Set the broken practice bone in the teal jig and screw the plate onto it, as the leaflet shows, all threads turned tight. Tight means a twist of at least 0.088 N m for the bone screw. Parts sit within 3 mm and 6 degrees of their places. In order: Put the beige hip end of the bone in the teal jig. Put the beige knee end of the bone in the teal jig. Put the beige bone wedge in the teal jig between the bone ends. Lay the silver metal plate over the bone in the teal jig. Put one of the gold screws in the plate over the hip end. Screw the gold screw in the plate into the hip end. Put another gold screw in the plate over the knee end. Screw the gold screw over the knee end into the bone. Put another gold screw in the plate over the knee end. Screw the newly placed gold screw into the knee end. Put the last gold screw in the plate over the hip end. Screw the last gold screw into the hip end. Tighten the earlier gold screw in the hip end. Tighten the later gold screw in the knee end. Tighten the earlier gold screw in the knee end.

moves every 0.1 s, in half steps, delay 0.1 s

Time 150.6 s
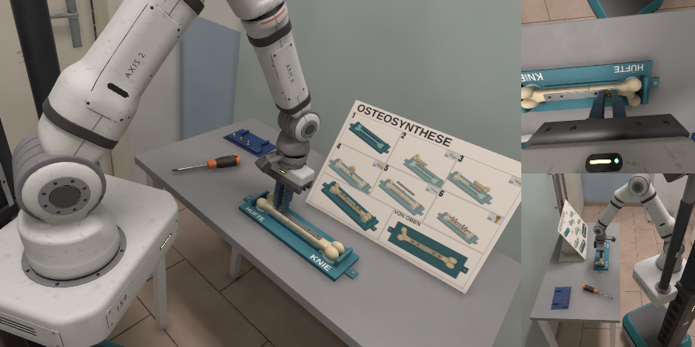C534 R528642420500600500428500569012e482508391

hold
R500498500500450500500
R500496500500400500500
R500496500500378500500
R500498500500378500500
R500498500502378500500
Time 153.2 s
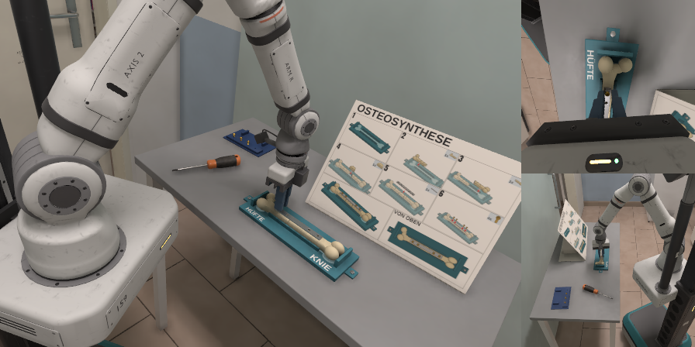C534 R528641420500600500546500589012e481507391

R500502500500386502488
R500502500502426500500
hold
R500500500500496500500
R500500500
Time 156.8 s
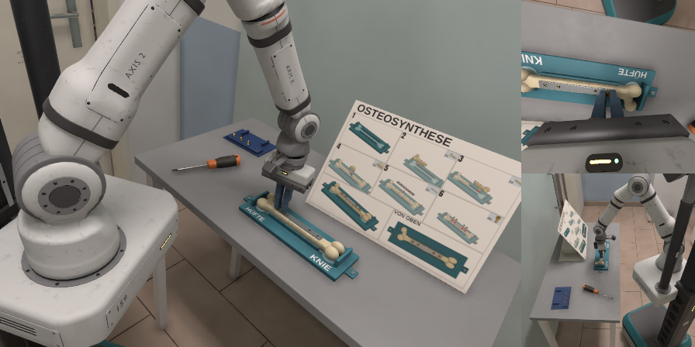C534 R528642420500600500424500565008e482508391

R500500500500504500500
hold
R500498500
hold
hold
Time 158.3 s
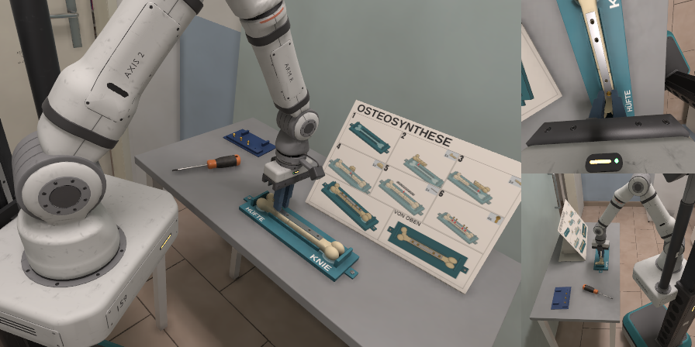C534 R528642420500600500438500421012e482508391

R500500500500378500500
R500498500502378500500
R500498500500378502500
R500500500500378500500
R500502500500378500500
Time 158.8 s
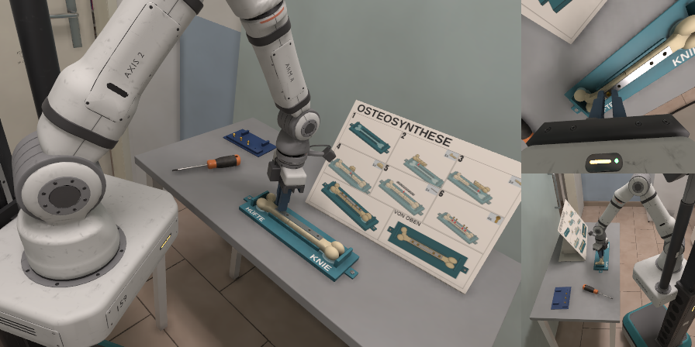C534 R528642420500600500533500405012e482508391

R498500500500378500500
R500500500500378500500
R500498500500378500500
R500498498500378500500
R500500500500378500500
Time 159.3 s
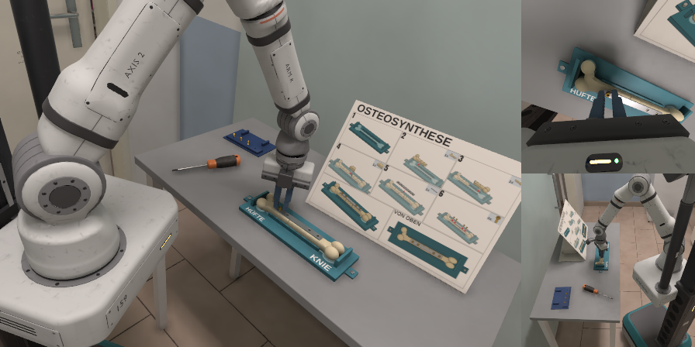C534 R528642420500600500599500487012e482508391

R500500500500378500500
R500500500500376500500
R500500500500376500500
R500500500500378500500
R500502500500378500500
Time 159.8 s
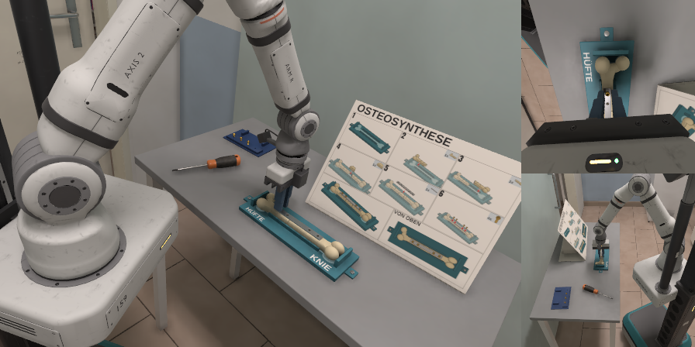C534 R528642420500600500556500583012e482508391

R500502500500378500500
R500504500500386500488
R500502500500426500500
hold
hold
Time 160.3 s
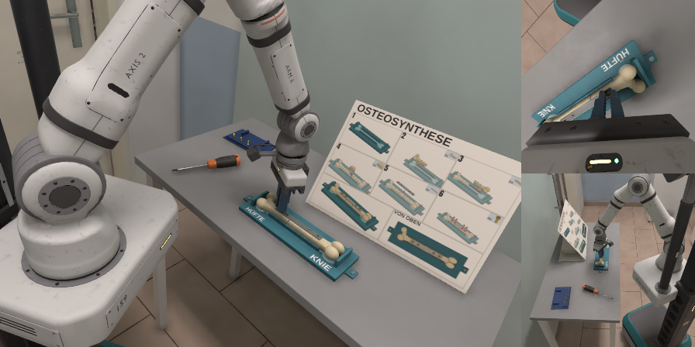C534 R528642420500600500472500596008e482508392

R500500500500500500500
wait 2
R500500500500550500500
R500500500500598500500
R500500500500620500500
R500500500500622500500
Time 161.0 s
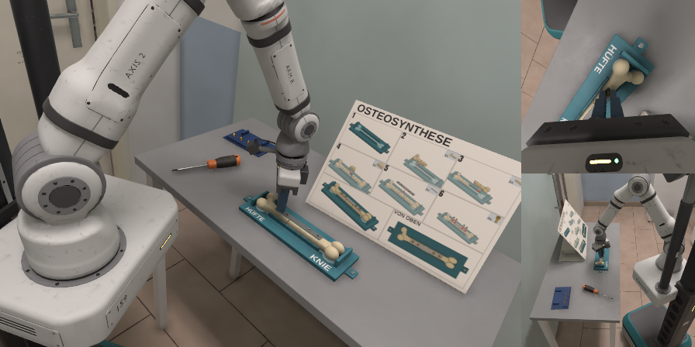C534 R528642420500600500527500596007e482508391

R500500500500622500500
R500500500500622500500
R500500500500624500500
R500500502500624500500
R500500502500622500500
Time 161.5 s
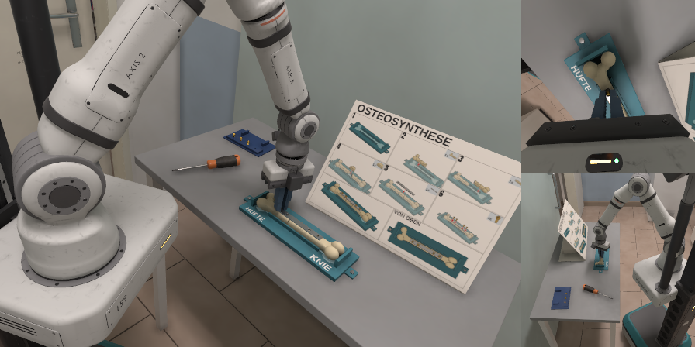C534 R528643420500600500598500519007e482508391

R500500502500622500500
R500500500500622500500
R502500500500622500500
R502500500500622500500
R502500502500622498500
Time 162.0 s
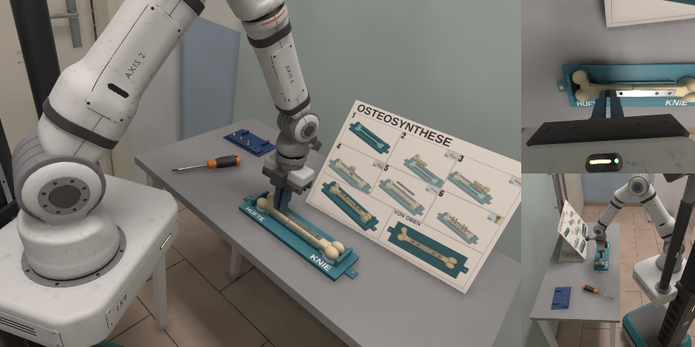C534 R528643420500600500561500421007e482508391

R500500502500622498500
R500500502500622500500
R500500500500624500500
R500500500500624500500
R500500500500622500500
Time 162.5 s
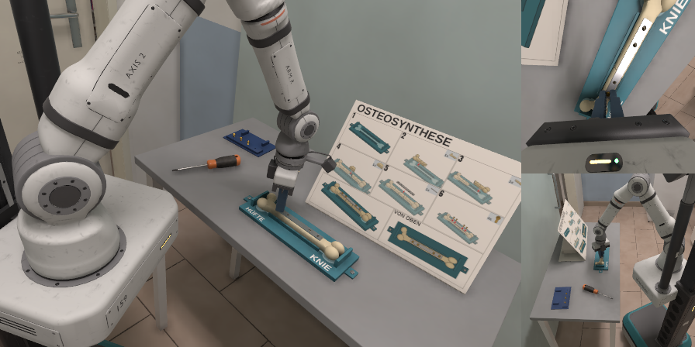C534 R528643420500600500466500406007e482508392

R500500500500622500500
R500500500500622500500
R500500500500622500500
R500500500500622500500
R500500500500622500500
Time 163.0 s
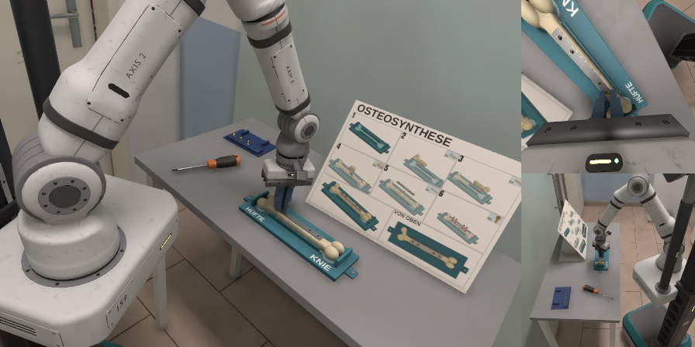C534 R528643420500600500401500488007e483508392

R500500500500622500500
R500500500498614500510
R500500500498574500506
hold
hold
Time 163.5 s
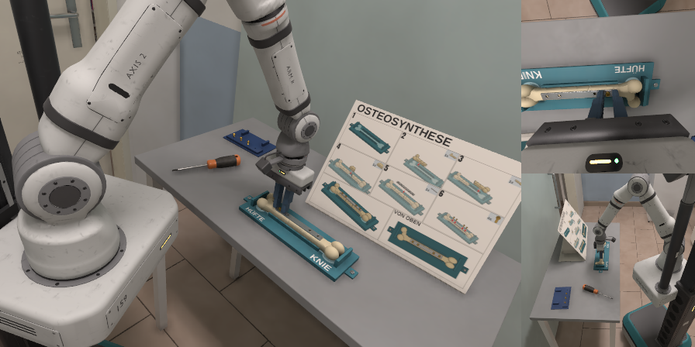C534 R528643420500600500427500569013e483508392

R498498500500500500500
hold
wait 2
R500486504500496500500
R497472514500486500500
R491470537500458500500
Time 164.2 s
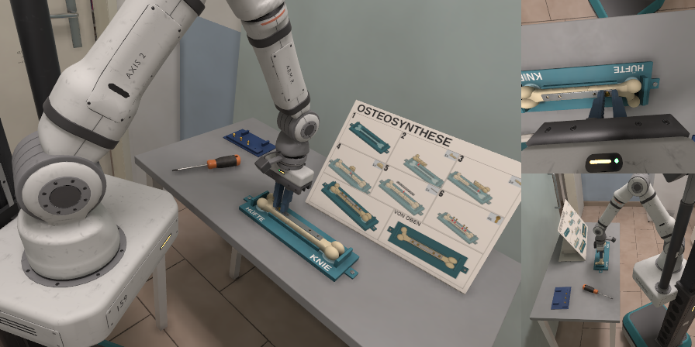C534 R528642420500600500427500568013e482508391

R486478563500428500508
R483488579500410500500
R481494585502404500500
R478498586502404500500
R480500587500404500500
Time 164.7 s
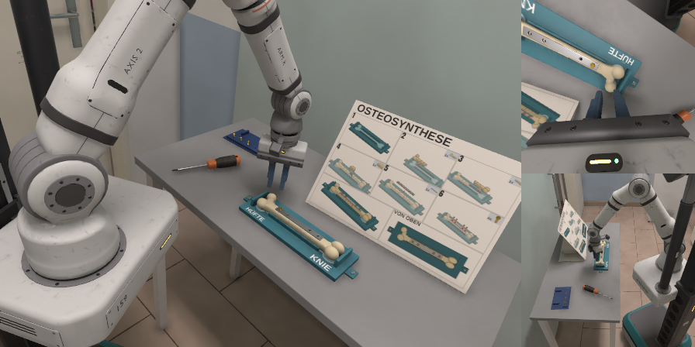C534 R523637438500600500400500503021e477508400

R480500587500402500500
R478500586500402502500
R478500586502402502500
R480500587502402500500
R481500585502402500500
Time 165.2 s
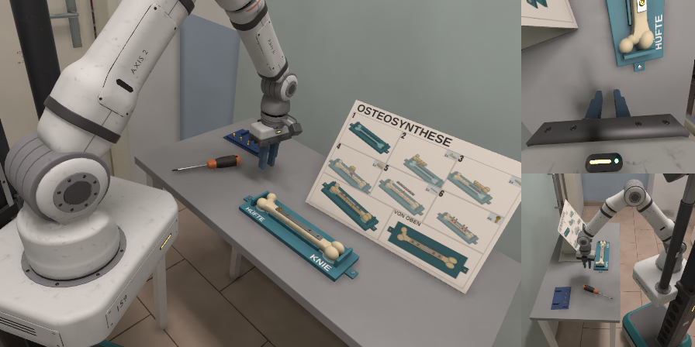C534 R518637459500600500428500431021e475512409

R481500585500402500500
R480500587500402500500
R480500587500402500500
R478500586500402502500
R481500585500404502500
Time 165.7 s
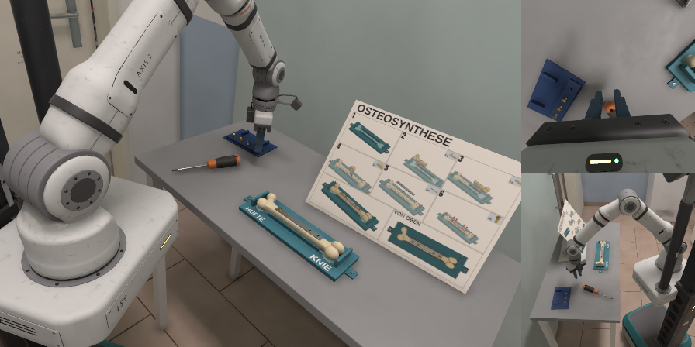C534 R512637481501600500509500400021e472520421

R481502579502412500500
R484502569502422500500
R487502553502438500500
R491502539500452500500
R493502534500462500500
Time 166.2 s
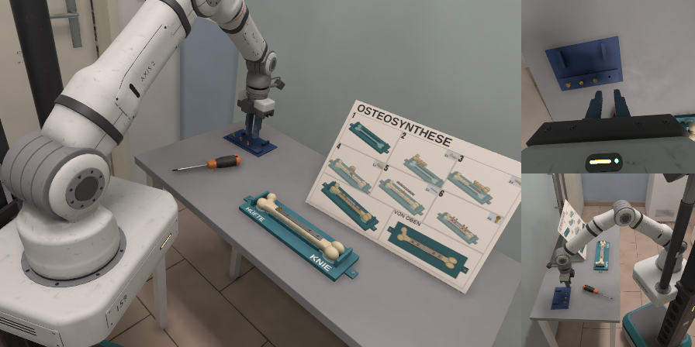C534 R507637501500600500574500433021e471529431

R493506530500466500500
R496514522500476500500
R497518510500488500500
R500512504
R500504500
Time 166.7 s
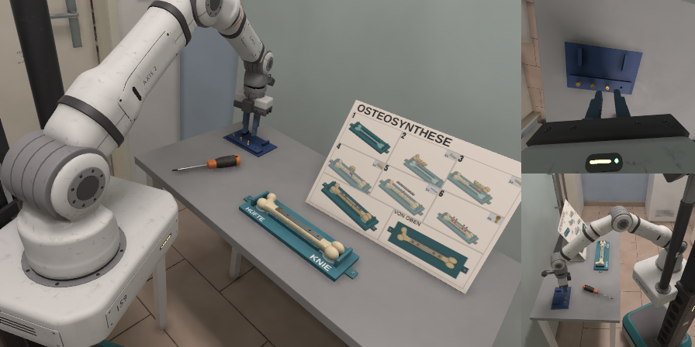C534 R506640507500600499589500454021e470534436

hold
hold
hold
R500516500
R498530500
R498534500
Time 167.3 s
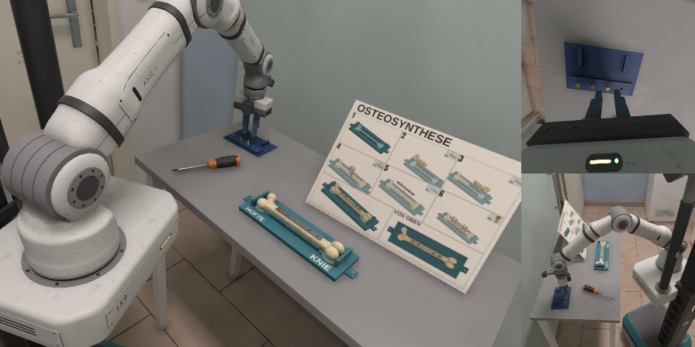C534 R506641507500600500589500454021e470534436

R500526500
R500514500
hold
hold
R500500500500498500479
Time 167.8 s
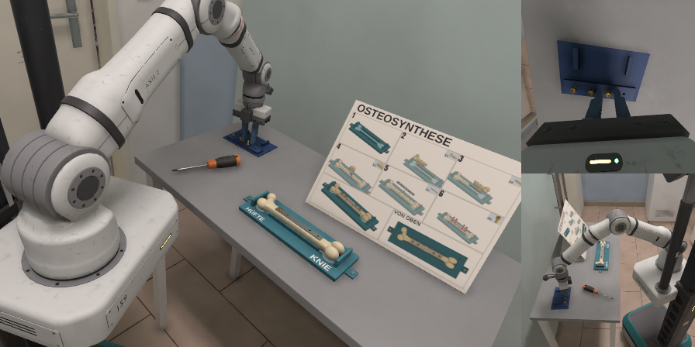C534 R505647507500600500589500454021e471537438

hold
hold
hold
hold
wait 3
R500482500
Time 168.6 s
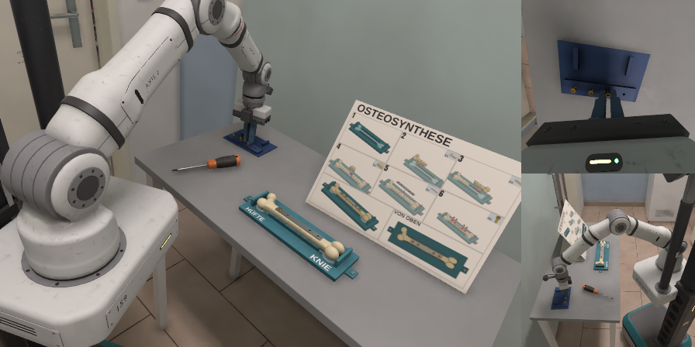C534 R505647507500600500589500455007e471537438

R500462496
R508438477502488500500
R519428449500472500500
R531444416500454500500
R540474391500442500500
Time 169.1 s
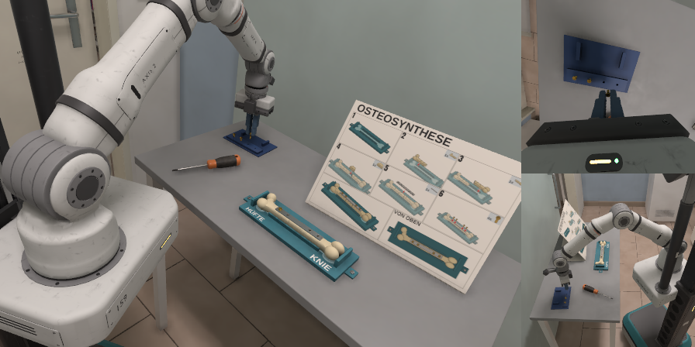C534 R507636502500600500593500464007e470529432

R545492379498434502500
R547496376498432500500
R547500378500430500500
R545500377500430500500
R545500377498432500500
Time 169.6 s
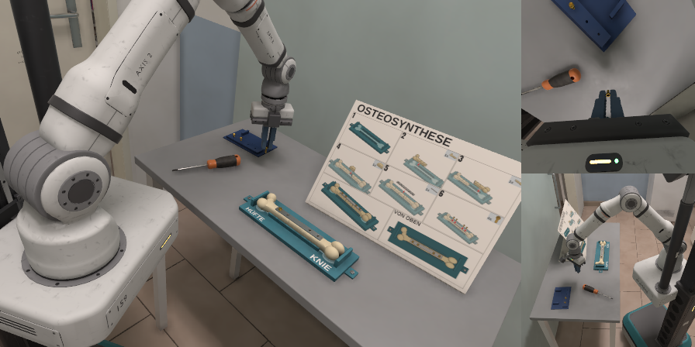C534 R519633472500600501598500521007e475516414

R545500377498432500500
R545500377498430500500
R547498378500430500500
R547498378500432500500
R545500377500432498500
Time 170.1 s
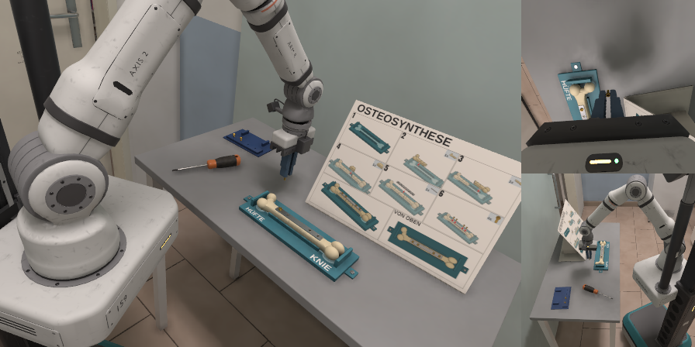C534 R532633440499600500567500574007e480509398

R545500379498432498500
R542500387498434500500
R534500409498446500500
R526502430500460500500
R518502451500472500500
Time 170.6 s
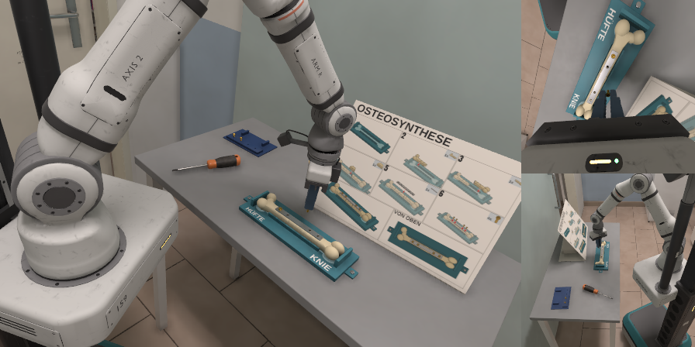C534 R543633410500600500516500599007e485507384

R513502465500480500500
R513504471500482500500
R510506473500484500500
R508514483
R503518492498496498500
